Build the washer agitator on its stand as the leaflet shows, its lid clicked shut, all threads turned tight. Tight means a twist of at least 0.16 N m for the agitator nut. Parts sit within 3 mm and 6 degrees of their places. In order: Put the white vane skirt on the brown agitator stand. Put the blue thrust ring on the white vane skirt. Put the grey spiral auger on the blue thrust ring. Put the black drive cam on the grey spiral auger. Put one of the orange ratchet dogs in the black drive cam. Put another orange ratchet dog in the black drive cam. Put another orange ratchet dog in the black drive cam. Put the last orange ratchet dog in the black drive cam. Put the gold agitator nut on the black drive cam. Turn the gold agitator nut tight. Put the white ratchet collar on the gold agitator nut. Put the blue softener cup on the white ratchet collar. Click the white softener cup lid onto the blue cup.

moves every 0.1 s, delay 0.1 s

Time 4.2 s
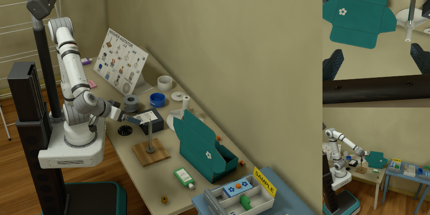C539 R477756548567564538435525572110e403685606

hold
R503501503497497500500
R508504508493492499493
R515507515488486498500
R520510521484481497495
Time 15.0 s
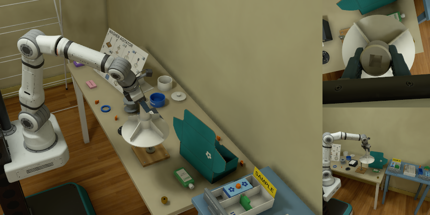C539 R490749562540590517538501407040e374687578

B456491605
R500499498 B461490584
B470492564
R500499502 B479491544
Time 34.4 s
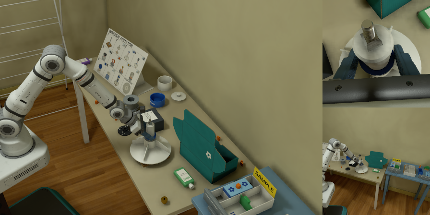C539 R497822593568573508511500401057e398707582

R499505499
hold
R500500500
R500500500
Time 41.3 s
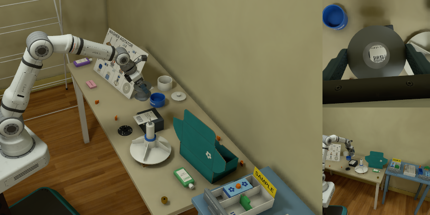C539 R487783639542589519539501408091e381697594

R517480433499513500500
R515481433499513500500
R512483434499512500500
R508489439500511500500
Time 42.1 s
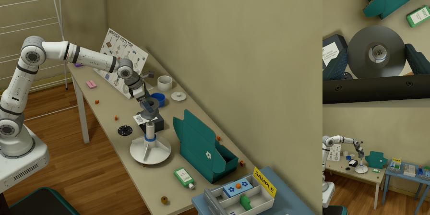C539 R496777594546589506511500401091e381695580

R499513500
hold
hold
hold
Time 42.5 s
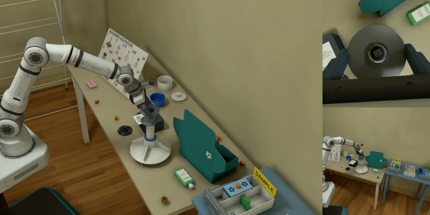C539 R496784593546589505511500401091e383696580

R500501501
R501503501
R501505501
R500505500
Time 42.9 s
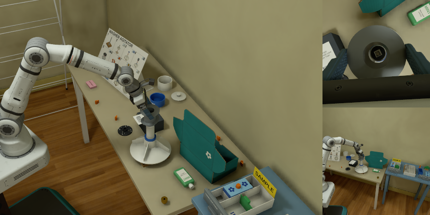C539 R497785594546589505511500401091e383697580

R499505500
R500505500
R500505500
R500505500
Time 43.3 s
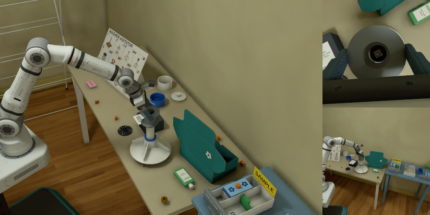C539 R497787594546589505511500401091e384697581

R499504500
hold
hold
hold
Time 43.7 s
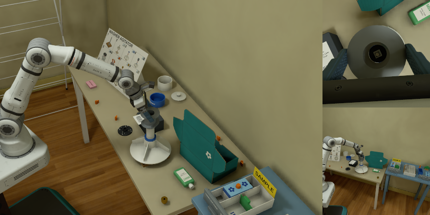C539 R497788594546589505511500401091e384697581

R500512500
R500524500
R500532500
R500529501
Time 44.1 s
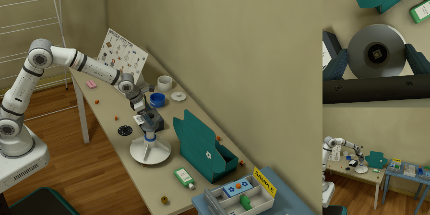C539 R497795594546589505511500401091e386698581

R499524500
R500517500
R500512500
R500509500
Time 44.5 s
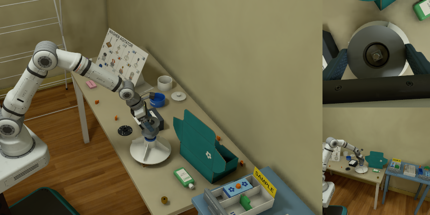C539 R497805594546589505511500401091e391701581

R500505500
hold
hold
hold
R500500500500501500520
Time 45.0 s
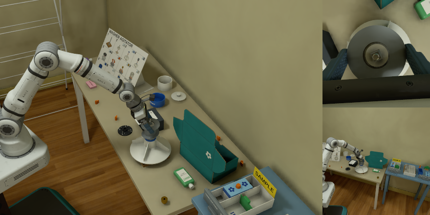C539 R497806594546589505511500401091e392702581

hold
R500500500500500500500
hold
hold
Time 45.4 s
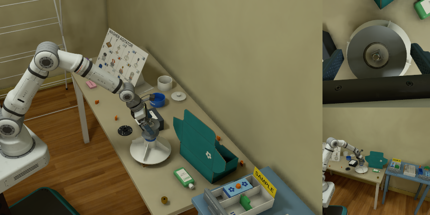C539 R497806594546589505511500401110e392702581

hold
hold
R499499500
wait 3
R494489499
R487476499
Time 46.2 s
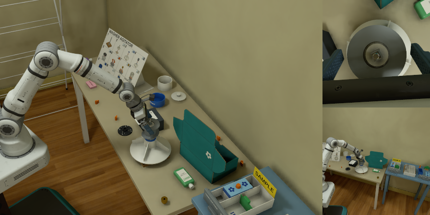C539 R497806594546589505511500401110e391702581

R476464502500499500500
R468465509500497501500
R463486524500494502500
R460513537499492503500
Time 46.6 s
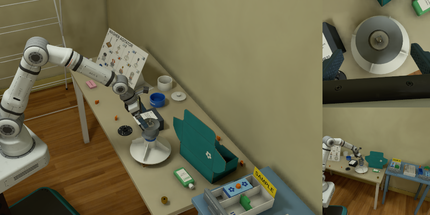C539 R488794595546589506513500401110e380695581

R460532543499490504500
R460536541499490504497
R460539537499490503500
R461543534499491503494
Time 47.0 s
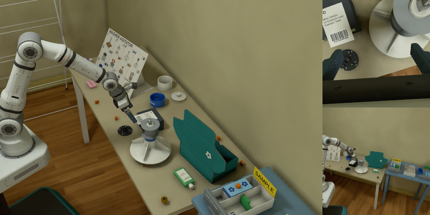C539 R472803611541591510525500403110e375693585

R462547530500492503500
R464546526500492503500
R468542521499493503500
R474535517499494502497
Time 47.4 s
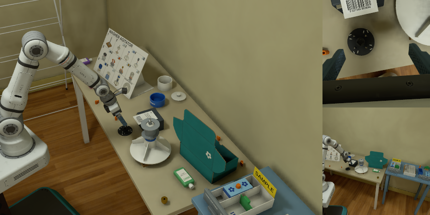C539 R456821623536592514536500407104e378696592

R480527512500496501500
R485519508500497501500
R492509504500498501500
R497503502
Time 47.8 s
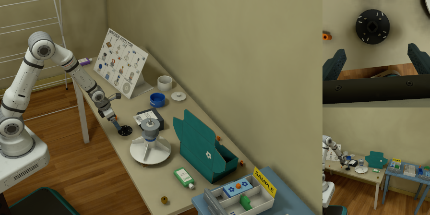C539 R448833629533593515542500409101e382699598

hold
hold
R508507505
R518515509
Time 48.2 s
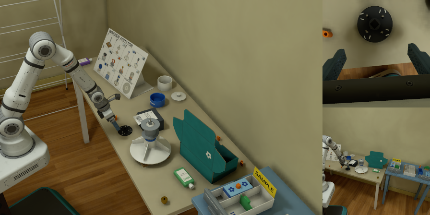C539 R447834629532593516543500410101e383699598

R527524513
R529527515
R523528512
R516527508
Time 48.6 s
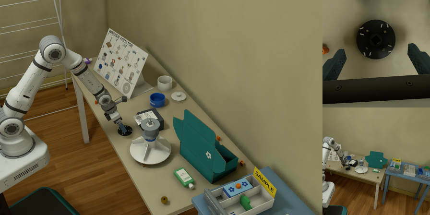C539 R457844634532593515543500410101e395710604

R509521504
R504514502
R501507501
hold
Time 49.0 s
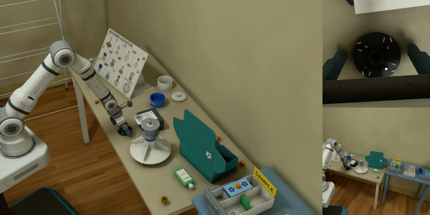C539 R461851636532593515543500410101e400715606

hold
R500499500500500500469
hold
hold
hold
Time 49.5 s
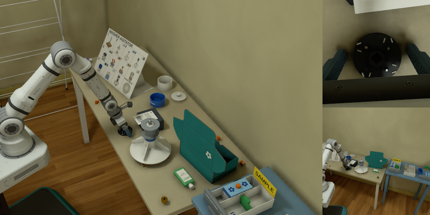C539 R461852636532593516543500410091e400715607

hold
hold
hold
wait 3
R495487497
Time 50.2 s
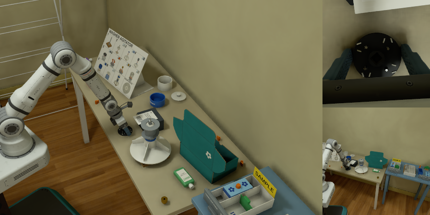C539 R461852636532593516543500410080e400715607

R491473494
R491456488500503500500
R495447482501505501500
R501441475501508501500
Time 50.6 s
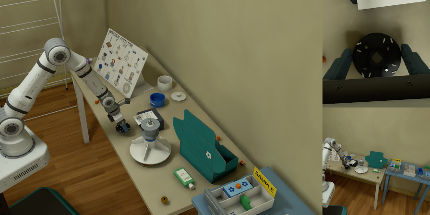C539 R458842634533593515542500409080e394708603

R504440471501510501500
R507441470501512501500
R510441470502512501500
R516444469501513501500
